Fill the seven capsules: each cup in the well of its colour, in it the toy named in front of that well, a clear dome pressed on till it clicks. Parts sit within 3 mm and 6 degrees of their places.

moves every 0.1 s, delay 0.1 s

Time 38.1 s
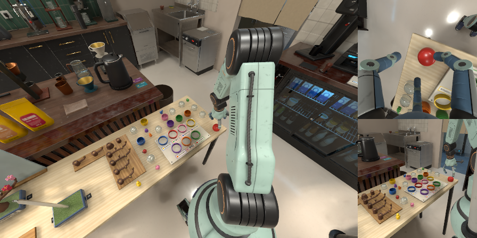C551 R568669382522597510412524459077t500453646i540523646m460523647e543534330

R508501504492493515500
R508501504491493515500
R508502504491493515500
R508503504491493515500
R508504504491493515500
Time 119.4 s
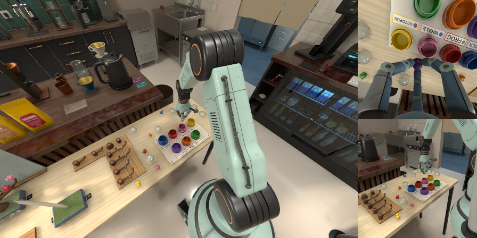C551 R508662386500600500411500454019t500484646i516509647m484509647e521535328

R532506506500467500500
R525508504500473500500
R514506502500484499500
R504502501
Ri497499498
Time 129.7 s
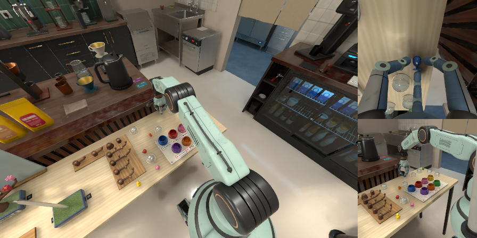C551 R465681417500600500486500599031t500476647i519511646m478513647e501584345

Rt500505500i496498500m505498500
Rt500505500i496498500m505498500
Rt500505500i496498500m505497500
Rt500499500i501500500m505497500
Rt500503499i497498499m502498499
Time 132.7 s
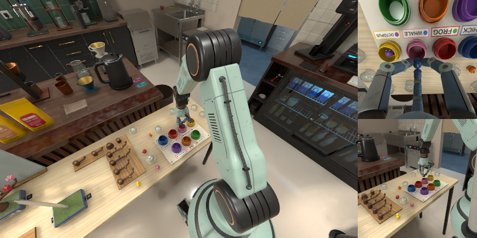C551 R503666378500600501400500492019t500482647i515509647m485510647e519534326

hold
R500500500
R500501500
R501508499500502500500
R501516498500504500500
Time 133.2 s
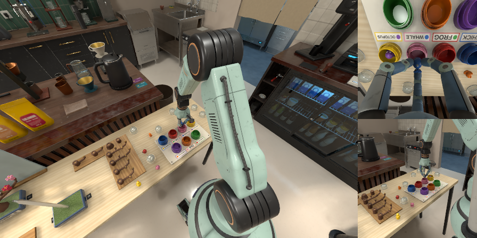C551 R504666377500600500401500489019t500482647i515509647m485510647e519534326

R500515498
R500511499
R500508500
R500506500
R500503500i496497498m501498499
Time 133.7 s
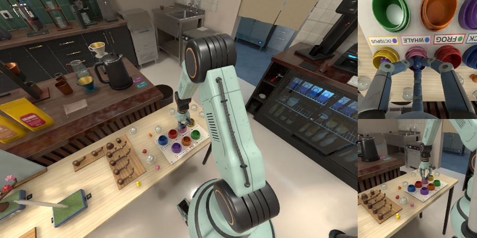C551 R504673376500600500400500492019t500482647i515508647m485509647e518538329

hold
R500502500
hold
Rt500502499i498498499m500499500
Rt500501500i499499500m500499500
Rt500499500i501501500m499501500
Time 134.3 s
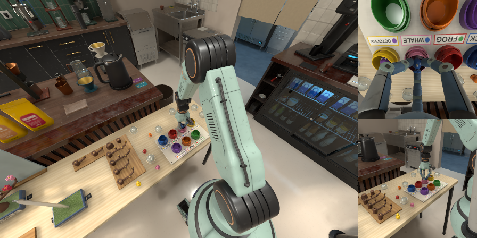C551 R504673376500600500400500492018t500482647i514508647m485509646e518538330

Rt500497500i503502500m497502500
Rt500495500i505503500m495503500
hold
Rt500495501
Ri504502501m496502501
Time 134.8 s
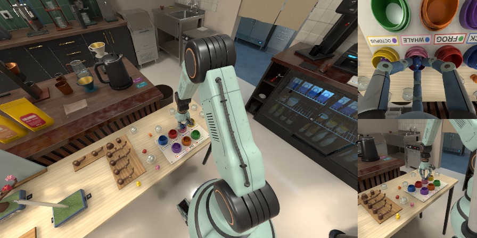C551 R504673376500600500400500492023t500480646i516510646m483510645e518538330

Rt500495501i505503502m496503502
Rt500494501m495503502
Ri505503502
R500501500t500494502i506504502
R500500500t500494502m494504502
R500499500t500494502
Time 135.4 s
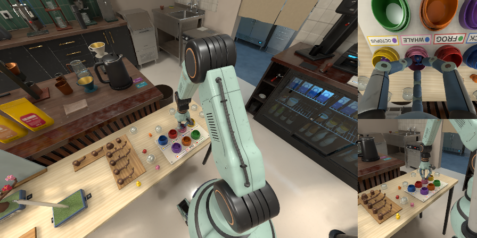C551 R504673376500600500400500492026t500478646i518510646m482510645e518538330

R500497499t500494502i505504502m495504502
R501492499t500498501i502502501m499500500
R500486500t500504499i496498499m504497499
R500483500t500506498i495497498
R500484500t500503499i498499499m503499500
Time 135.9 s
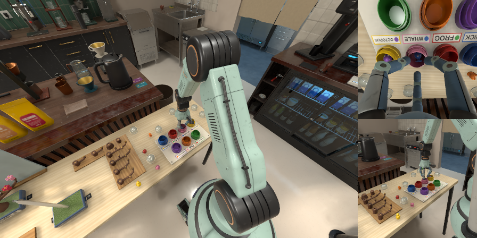C551 R504668376500600500400500492032t500476647i520512647m479512647e519536328

R500489501m501500500
hold
R500500500
hold
R501501498
R504503491
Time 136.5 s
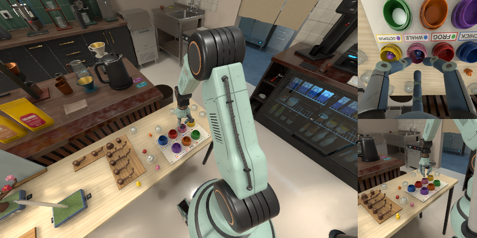C551 R504665376500600500400500492028t500478646i519511646m481511646e519533325

R508506484
R509508483
R507509486
R505510491
R503510495
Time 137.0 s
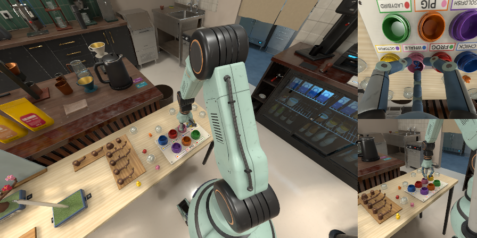C551 R508668369500600500400500492028t500478646i519511646m481511646e520532324

R501510497
R500510499
R500509500
R500506500
hold
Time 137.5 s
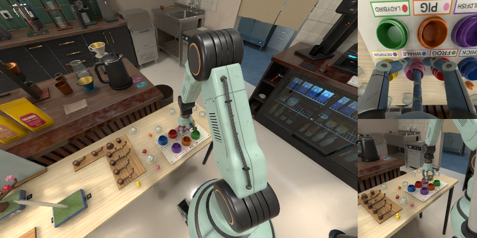C551 R509673368500600500400500492028t500478646i519511646m481511646e520535327

R500501500
R500500502
R500500503
R500500502
R500500501
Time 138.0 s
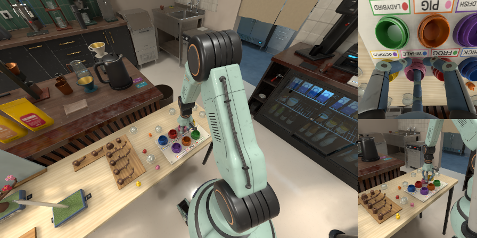C551 R509674369500600500400500492028t500478646i519511646m481511646e519536328

R500496500
R500492499
R500485498
R499481500
R495485509
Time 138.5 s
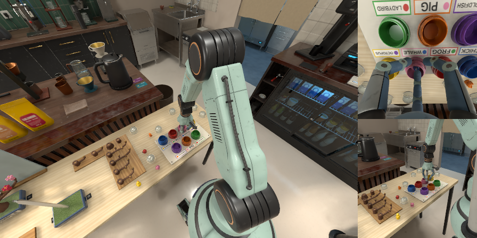C551 R509671368500600500400500492028t500478646i519511646m481511646e520533325

R491491518
R491495518
R493495514
R497497507
hold
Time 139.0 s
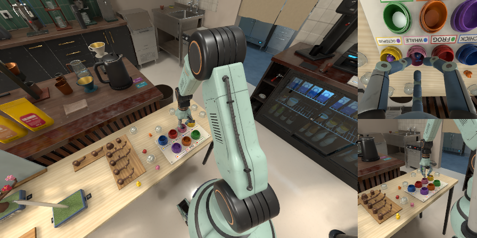C551 R505665375500600500400500492028t500478646i519511646m481511646e520533325

R500500500
hold
R500500499
R502503492
R504506484
R504508483
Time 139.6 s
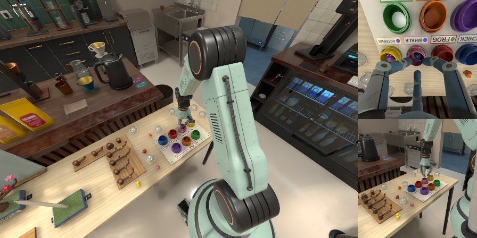C551 R505666373500600500400500492028t500478646i519511646m481511646e520533325

R503509487
R502510491
R502511495
R501511497
R500511499
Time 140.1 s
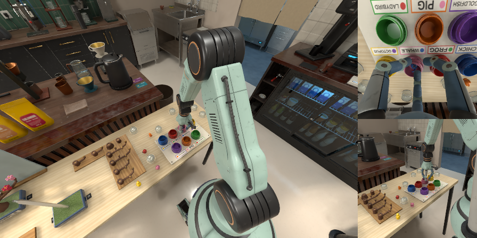C551 R507671368500600500400500492028t500478646i519511646m481511646e519533325

R500509500
R500505501
R500502500
R500501500
R500500501
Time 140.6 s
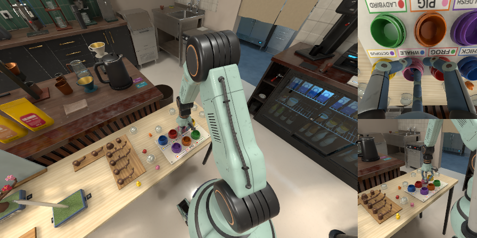C551 R507674368500600500400500492028t500478646i519511646m481511646e518536327

R500500503
R500500503
R500500503
hold
hold
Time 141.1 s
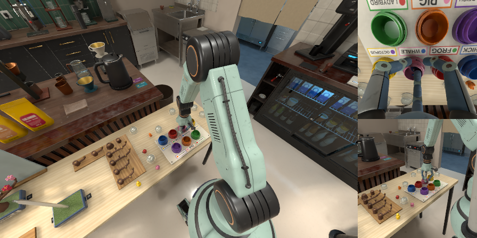C551 R507674369500600500400500492028t500478646i519511646m481511646e519536328

R500496499
R500491498
R500485498
R500481501
R498485509
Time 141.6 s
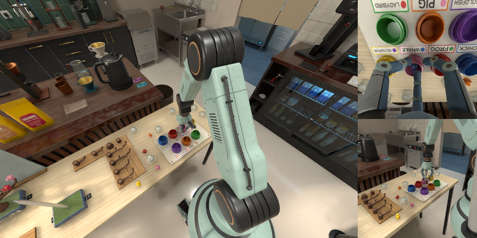C551 R507669369500600500400500492028t500478646i519511646m481511646e519534325

R495491517
R495495517
R497495512
R498496506
hold
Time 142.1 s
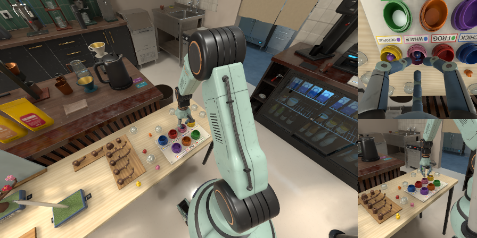C551 R505665376500600500400500492028t500478646i519511646m481511646e520533325

hold
hold
R502504492
R503507485
R503509484
R502510487
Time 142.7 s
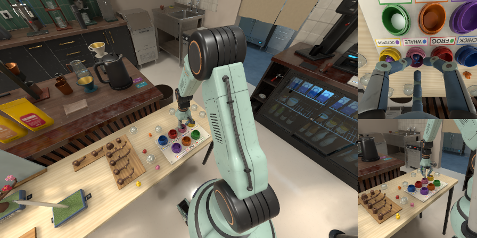C551 R505666373500600500400500492028t500478646i519511646m481511646e520533324

R501511491
R501511495
R501512498
R501512499
R500509500
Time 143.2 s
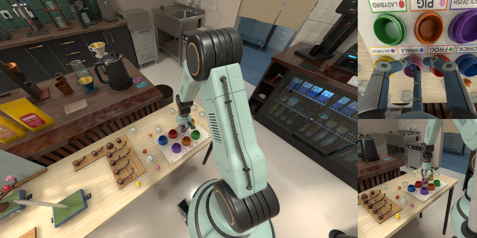C551 R506672368500600500400500492028t500478646i519511646m481511646e519534326

R500505500
hold
R500501500
R500501501
R499500502
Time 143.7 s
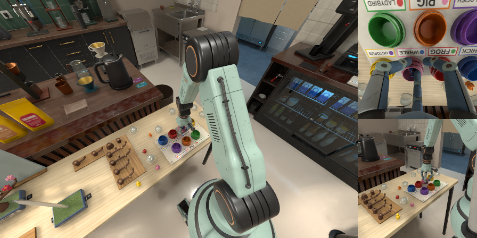C551 R506675368500600500400500492028t500478646i519511646m481511646e518536328

R499500502
R500500502
hold
R500499501
R500496500
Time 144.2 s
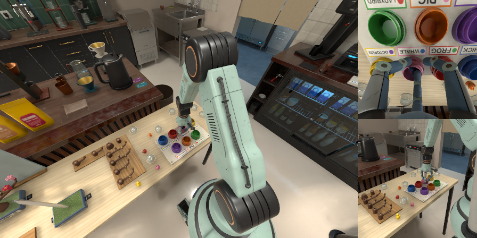C551 R506675369500600500400500492028t500478646i519511646m481511646e518537328

R500491499
R500485498
R500481500
R498483509
R497489517
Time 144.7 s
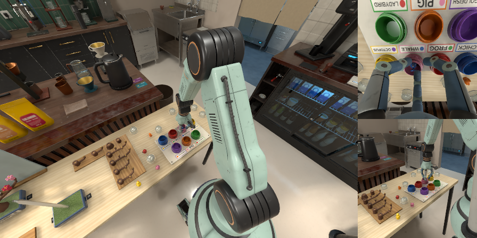C551 R506669369500600500400500492028t500478646i519511646m481511646e519533325

R497493517
R498495512
R499497506
hold
hold
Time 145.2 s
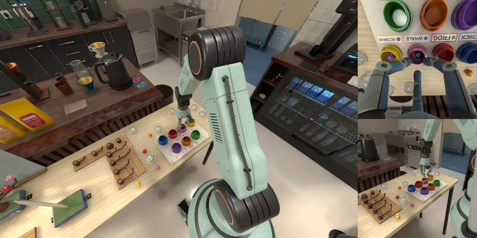C551 R505665376500600500400500492028t500478646i519511646m481511646e520533325

R496495500500505500500t500487500i511506500m489506500
R490490498500511500500
R480491496500520500500t500490500
R472495495500529500500
R467498494500533500500
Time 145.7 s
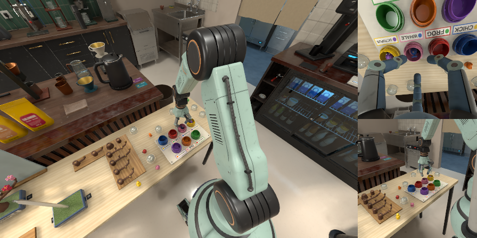C551 R500662375500600500400500509051t500466646i529517646m471517646e518532323

R466499493500535500500
R466499493500535500500
R466499493501535501500
R466500493501536501500
R466500494500535501500
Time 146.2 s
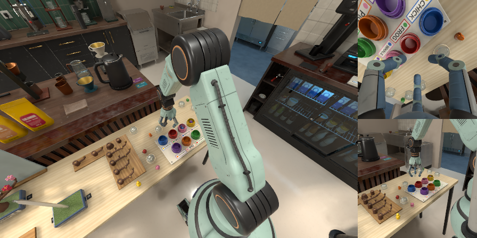C551 R482661371500600500426500567053t500465646i530517646m470517646e509533321

R466501494500535501500
R466502493500535500500
R466503493500535500500
R467505493500535501500
R468508494500535501500
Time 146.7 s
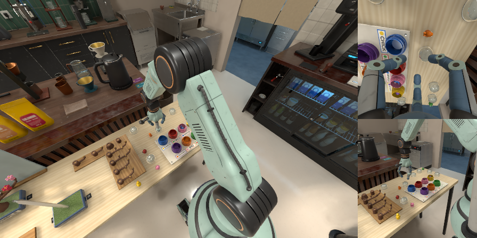C551 R464662368501600500482500598053t500465646i530517646m470517646e500537319

R470511494500535501500
R476516495500532501500
R485518497500526501500
R493512499500515500500
R498504500501505500500
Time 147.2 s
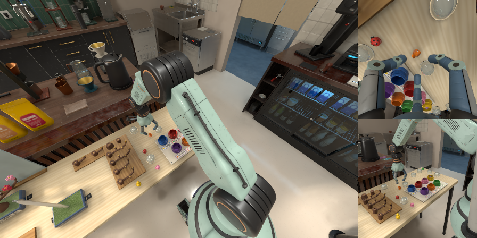C551 R450669365500600499541500591053t500465646i530517646m470517646e492545320

hold
hold
R500507500t500505500i496498500m504498500
R500516500
R500521500500499500500t500505500i496498500m504498500
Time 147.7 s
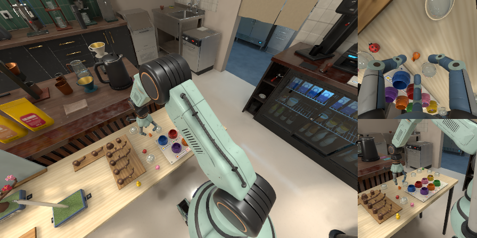C551 R449672365500600500545500589049t500468646i528517646m471517646e490548321

R501521500t500505500i496498500m504498500
R500518501t500505500i496498500m504498500
R500514500t500505500i496498500m504498500
R500508500t500505500i496498500m504497500
R500505500t500504500i496498500m504497500
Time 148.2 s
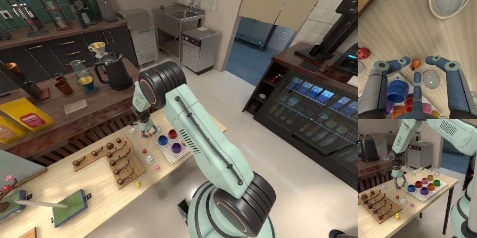C551 R449681365500600500544500590037t500475646i523514646m477514646e488553324

Rt500505500i496497500m504497500
R500501500t500504500i496497500m504498500
Rt500505500i496497500m504498500
Rt500505500i496498500m504498500
Rt500505500i496498500m504498500
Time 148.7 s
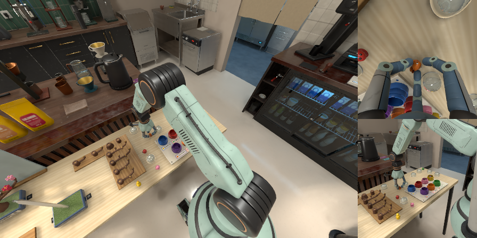C551 R449682365500600500544500590023t500482646i518510646m482510647e488554324

Rt500505500i496498500m504498500
Rt500499500i496498500m500499500
Rt500502499i498498499m503498499
Ri498498498m503498498
hold
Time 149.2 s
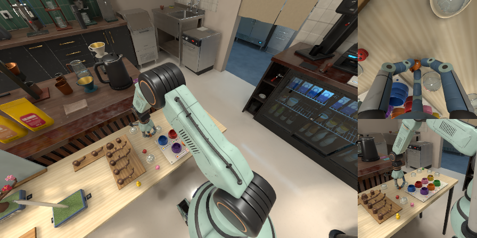C551 R449682365500600500544500590017t500485647i514508647m484509647e488554324

Ri499499499
hold
R500499500500499500500
R500494500500497500500
R501487500500494500500
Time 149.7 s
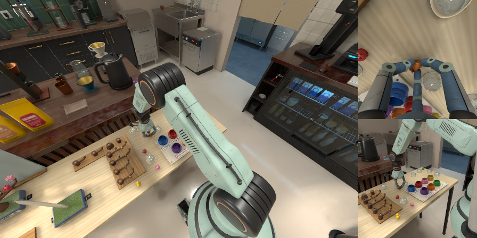C551 R449682365500600500544500590016t500485647i514508646m485509646e488553324

R502481499500482500500
R505477497499470500500
R509477495499465500500
R513479493500464500500
R516483490500464499500
